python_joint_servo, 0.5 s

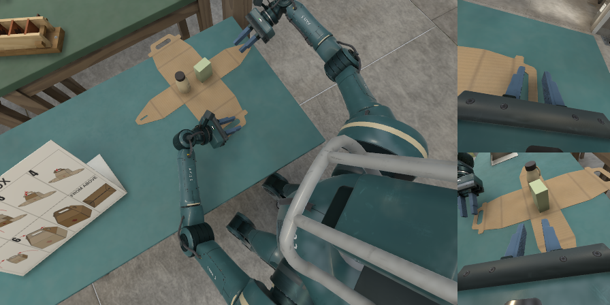R joints 51 52 -26 46 -66 89 -84, 567 -419 102, 36 81 -46, 91 -42 -1, 29. L joints 50 0 -55 66 -83 73 -72, 423 -172 39, -37 -80 -47, -91 42 -1, 32. Torso joints 309. Base. Camera 233 91 833, 18 -20 -96, -82 -57 -4
right.servo_j([0.882, 0.900, -0.450, 0.798, -1.151, 1.547, -1.470])
right.gripper.move(0.029)
left.servo_j([0.868, 0.001, -0.963, 1.147, -1.449, 1.269, -1.252])
left.gripper.move(0.032)
torso.move(0.309)
base.move(0.000, 0.000, 0.000)

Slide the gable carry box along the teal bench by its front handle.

right.servo_j([0.883, 0.899, -0.451, 0.795, -1.152, 1.546, -1.471])
left.servo_j([0.868, -0.001, -0.963, 1.142, -1.448, 1.270, -1.255])
base.move(-0.015, -0.026, 0.138)
